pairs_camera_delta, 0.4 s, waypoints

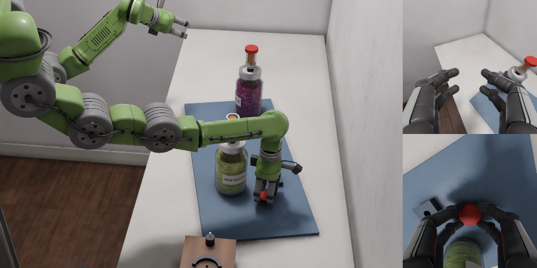R 189 177 1587, 1 79 61, -34 58 -75, 21, tips 19 -18 146, 18 19 146, -18 20 146, -18 -20 146. L -77 -347 1788, 49 5 87, 80 36 -47, 40, tips 18 28 147, 18 -28 147, -18 -29 147, -18 28 147. Base. Camera 1143, 0 -79 -61

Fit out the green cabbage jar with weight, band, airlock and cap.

R: position x=-8 y=-55 z=-40 rotation rx=-1.1 ry=+3.8 rz=+2.1 grip=-15 thumb thumb_x=+0 thumb_y=+10 thumb_z=-4 index index_x=+0 index_y=-16 index_z=-6 middle middle_x=+0 middle_y=-15 middle_z=-5 ring ring_x=+0 ring_y=+16 ring_z=-6 | L: position x=-1 y=+0 z=-1 grip=-1 thumb thumb_x=+0 thumb_y=+1 thumb_z=+0 index index_x=+0 index_y=-1 index_z=+0 middle middle_x=+0 middle_y=+0 middle_z=+0 ring ring_x=+0 ring_y=+0 ring_z=+0 | base forward=+0 left=+0 turn_left=+0.0
